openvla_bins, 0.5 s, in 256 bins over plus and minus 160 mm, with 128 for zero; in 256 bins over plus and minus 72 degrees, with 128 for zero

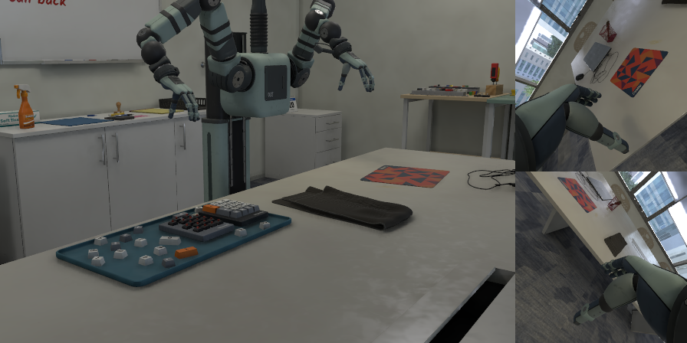R -211 -157 1563, 1 98 21, 81 12 -58, 81, tips 13 -10 103, 18 89 104, 3 90 105, -11 90 102. L 308 -266 1751, 1 98 20, -81 -12 58, 81, tips 13 10 103, 18 -89 104, 3 -89 105, -11 -90 102. Base. Camera 334, -1 -98 -20

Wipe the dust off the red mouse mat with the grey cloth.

128 128 128 128 128 128 255 128 128 128 128 128 128 128 128 128 128 128 128 128 128 127 128 128 128 255 128 128 128 128 128 128 128 128 128 128 128 128 142 74 128
